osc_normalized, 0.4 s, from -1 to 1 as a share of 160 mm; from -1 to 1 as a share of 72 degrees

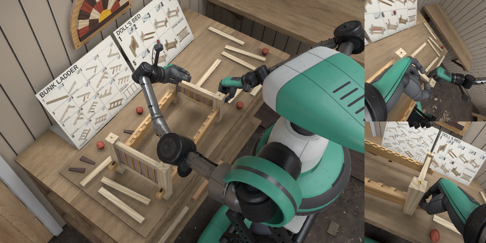R 382 -254 120, 12 32 -94, 99 1 13, 0, tips 17 36 124, 17 54 126, 6 45 63, -10 43 56, -22 41 51. L 477 -157 289, -81 -46 -37, -59 64 49, 16, tips 17 -25 106, 17 -69 107, 6 -44 74, -9 -41 66, -21 -39 59. Base. Camera -42 623 1320, 34 -47 -82, -81 -58 0

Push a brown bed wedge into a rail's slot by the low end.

[-0.001, -0.007, -0.004, 0.000, 0.000, 0.000, 1.00, -0.013, -0.002, -0.001, 0.000, 0.000, 0.000, 0.000, 0.000, 0.000, 0.000, 0.000, 0.000, 0.000, 0.000, 0.000, 0.000, 0.000, 0.000, 0.000, 0.000, 0.000, 0.67, 0.000, 0.000, 0.000, 0.000, 0.000, 0.000, 0.000, 0.000, 0.000, 0.000, 0.000, 0.000, 0.000, 0.000, 0.000, 0.000, 0.000, 0.000]
